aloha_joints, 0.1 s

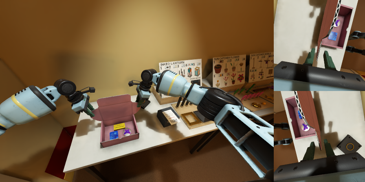R joints 101 18 -79 64 92 -82 -53, 599 -69 943, -4 30 -95, 99 13 0, 31. L joints 94 43 -73 87 89 -82 -41, 558 213 941, 4 -30 -95, -99 -13 0, 30. Torso joints 452. Base. Camera 173 -10 1380, 79 -9 -61, -12 -99 0
[1.643, 0.749, -1.270, 1.524, 1.550, -1.426, -0.717, 0.27, 1.757, 0.314, -1.380, 1.119, 1.601, -1.434, -0.932, 0.28, 0.452, 0.000, 0.000, 0.000]

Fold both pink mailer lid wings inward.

[1.640, 0.743, -1.275, 1.522, 1.538, -1.423, -0.703, 0.27, 1.751, 0.310, -1.381, 1.113, 1.597, -1.429, -0.935, 0.28, 0.452, 0.000, 0.000, 0.000]
